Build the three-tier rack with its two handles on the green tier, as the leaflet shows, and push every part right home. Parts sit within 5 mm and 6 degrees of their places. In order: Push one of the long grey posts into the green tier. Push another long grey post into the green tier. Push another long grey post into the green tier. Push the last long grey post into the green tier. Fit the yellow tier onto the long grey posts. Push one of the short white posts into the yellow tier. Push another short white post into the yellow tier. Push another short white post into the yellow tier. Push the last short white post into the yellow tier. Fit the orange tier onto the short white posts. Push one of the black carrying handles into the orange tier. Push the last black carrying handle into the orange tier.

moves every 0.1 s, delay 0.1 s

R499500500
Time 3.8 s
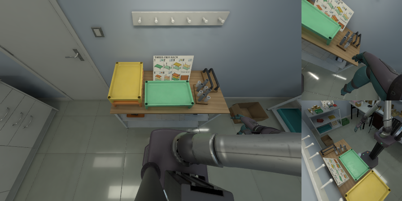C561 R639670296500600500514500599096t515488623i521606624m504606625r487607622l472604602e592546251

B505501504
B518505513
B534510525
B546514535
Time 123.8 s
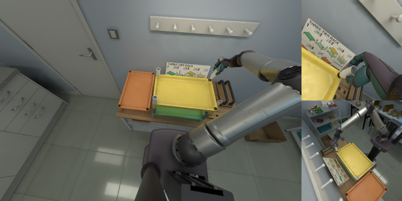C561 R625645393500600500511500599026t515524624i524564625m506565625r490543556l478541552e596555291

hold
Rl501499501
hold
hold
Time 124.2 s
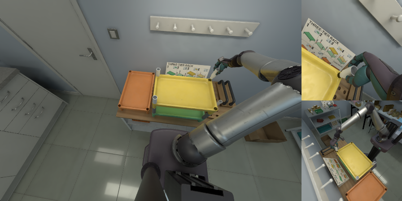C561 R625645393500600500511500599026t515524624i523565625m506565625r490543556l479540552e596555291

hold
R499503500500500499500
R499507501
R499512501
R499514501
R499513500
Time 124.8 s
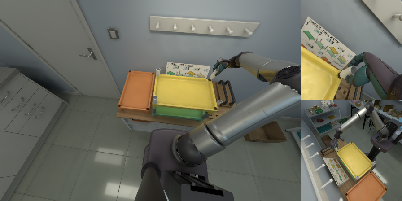C561 R625648394501600499511500599026t515524624i523565625m506565625r490543556l479540552e596556292

R499511499
R499510499
R499511499
R499513499
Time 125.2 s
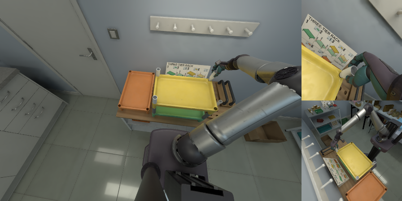C561 R625652394501600500511500599026t515524624i523565625m506565625r490543556l479540552e597558293

R499514499
R500514499
R500513499
R499510499
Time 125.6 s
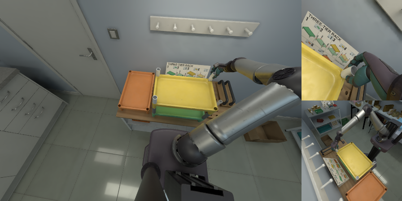C561 R625657394501600500510500599026t515524624i523565625m506565625r490543556l479540552e599560295

R499505499
hold
hold
Rt500506499i500497499m500497499l500499501
R500501498t500501500i500501500m500500501l500500501
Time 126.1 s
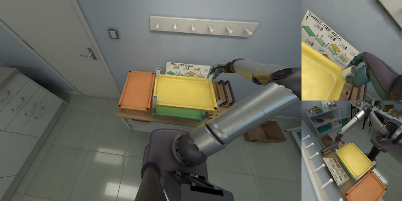C561 R625658394501600500510500599027t515523625i524564625m506565625r490543556l478540553e599560295

Rt500498500i500502500m500502500l500501500
R500500498t500496500i500505500m500505500l500501500
Rt500490499i500512500m500513499r500499502l501500501
Rt500482500i500522500m500522500r500500504l501499504
R499497499t500487500i500518500m500517500r500499504
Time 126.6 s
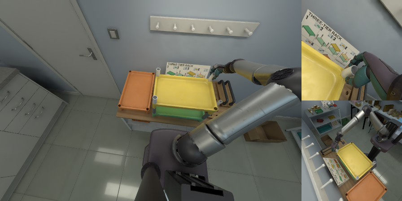C561 R625658394501600499511500599042t515517624i524573625m506574625r490542557l478540553e599560295

R499495499i500510500r500497504l500500503
R499484499r500498504l500500503
R500470498r500499504l500500502
R505458495r500501503
